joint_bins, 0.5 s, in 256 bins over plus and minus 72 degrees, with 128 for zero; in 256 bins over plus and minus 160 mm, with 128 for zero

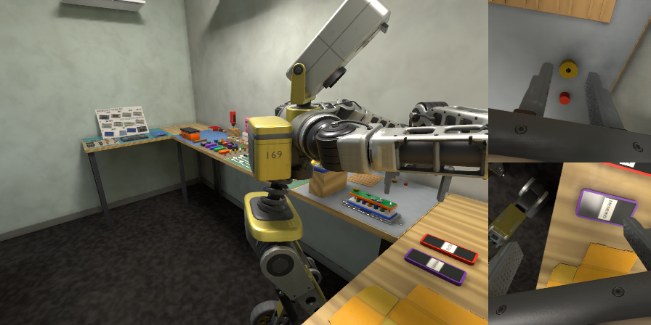R joints 106 56 -94 137 -77 90 -159, 293 -179 191, 0 0 -100, 86 -52 0, 110. L joints 93 23 -126 45 -62 68 140, 596 266 41, 0 0 -100, 83 56 0, 36. Torso joints 394. Base. Camera -208 -716 498, 8 94 -33, 99 -10 -4

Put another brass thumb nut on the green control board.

128 128 128 128 128 128 128 255 123 126 128 123 128 125 127 84 128 128 128 128
